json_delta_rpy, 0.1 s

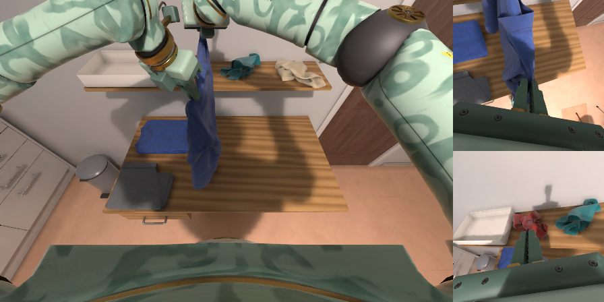R 680 77 1425, 83 25 -49, 25 -97 -8, 3. L 445 84 1355, 33 -28 -90, -47 -88 10, 6. Base. Head 0 54. Camera 89 1 1607, 58 0 -81, 0 -100 0

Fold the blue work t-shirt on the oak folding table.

{"right": {"position": {"x": 0.3, "y": -12.0, "z": -12.7}, "rotation": {"roll": -0.2, "pitch": 0.1, "yaw": -0.2}, "grip": 0.01}, "left": {"position": {"x": 0.3, "y": -12.3, "z": -11.6}, "rotation": {"roll": -0.2, "pitch": 0.2, "yaw": 0.4}, "grip": 0.06}}
